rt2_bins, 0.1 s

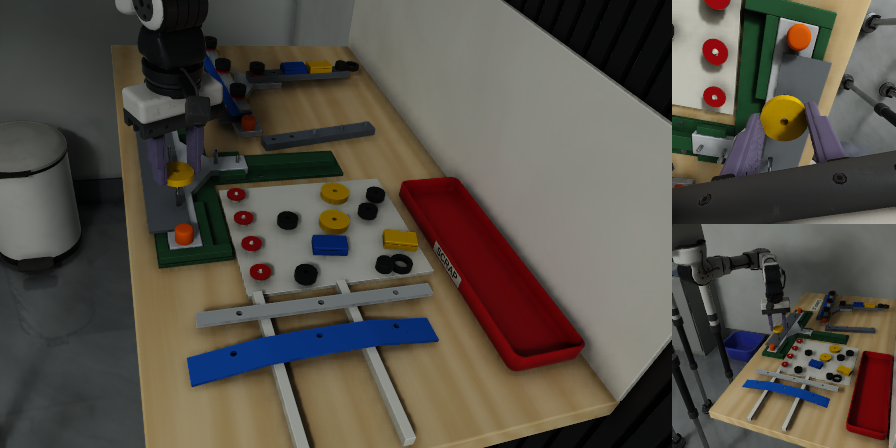R 557 46 77, 0 -1 -100, -90 -44 0, 40. Base. Camera 512 -601 536, 31 71 -64, 95 -29 15

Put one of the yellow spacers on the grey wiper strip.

0 129 128 125 128 128 128 174 128 128 128
